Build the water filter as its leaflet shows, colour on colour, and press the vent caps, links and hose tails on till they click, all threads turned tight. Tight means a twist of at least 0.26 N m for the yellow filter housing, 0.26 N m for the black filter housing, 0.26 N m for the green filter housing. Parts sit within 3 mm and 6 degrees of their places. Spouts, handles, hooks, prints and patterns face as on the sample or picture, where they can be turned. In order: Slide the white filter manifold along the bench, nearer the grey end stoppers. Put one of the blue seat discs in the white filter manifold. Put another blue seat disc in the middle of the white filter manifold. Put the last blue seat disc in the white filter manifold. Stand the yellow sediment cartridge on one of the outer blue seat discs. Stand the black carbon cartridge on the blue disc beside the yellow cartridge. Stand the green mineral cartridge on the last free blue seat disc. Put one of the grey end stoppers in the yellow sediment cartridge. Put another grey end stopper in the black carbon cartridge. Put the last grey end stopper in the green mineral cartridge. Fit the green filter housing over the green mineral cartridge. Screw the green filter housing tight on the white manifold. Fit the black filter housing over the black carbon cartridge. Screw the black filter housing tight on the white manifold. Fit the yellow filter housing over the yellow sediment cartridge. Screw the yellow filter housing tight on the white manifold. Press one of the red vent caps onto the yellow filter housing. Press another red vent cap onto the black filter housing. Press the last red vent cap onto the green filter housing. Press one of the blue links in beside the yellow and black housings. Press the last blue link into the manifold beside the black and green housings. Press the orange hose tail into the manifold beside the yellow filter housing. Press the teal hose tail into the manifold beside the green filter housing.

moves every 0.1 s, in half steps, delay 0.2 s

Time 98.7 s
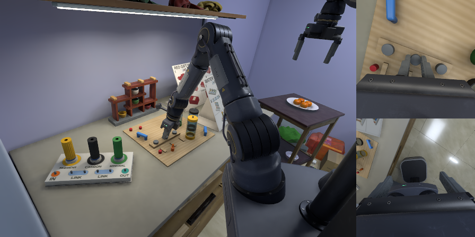C529 R632531438500600500599500487110e661489367 L492643448477597512546500589023e529516414

L501454497
L498450497
L486452490
L464454479
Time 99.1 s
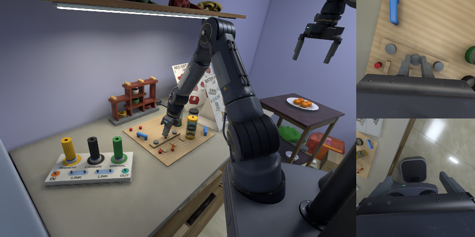C529 R632531438500600500599500487110e661489367 L492635447477597512546500589023e530510410

L435454462
L410452450
L394450441
L387452437
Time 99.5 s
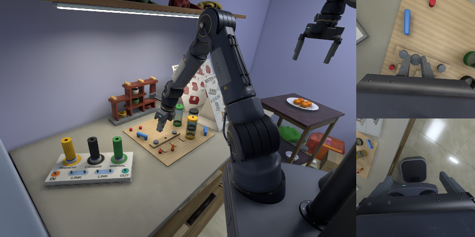C529 R632531438500600500599500487110e661489367 L482627442477597512547500589023e526506403

L388456436
L384456434
L386458435
L383460435
